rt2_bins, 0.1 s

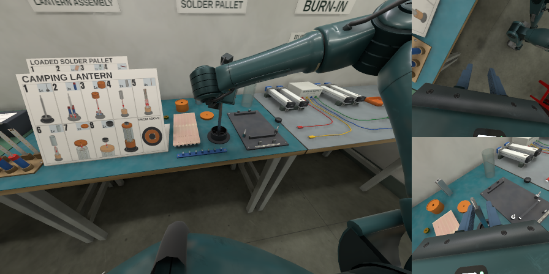R 568 -160 956, 74 -44 -51, -51 -86 0, 27. L 329 458 886, 6 -17 -98, -94 -34 1, 36. Base. Camera 113 -15 1169, 75 -14 -64, -18 -98 0

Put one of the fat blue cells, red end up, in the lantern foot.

0 128 128 128 128 128 128 172 128 128 128 128 128 128 172 128 128 128
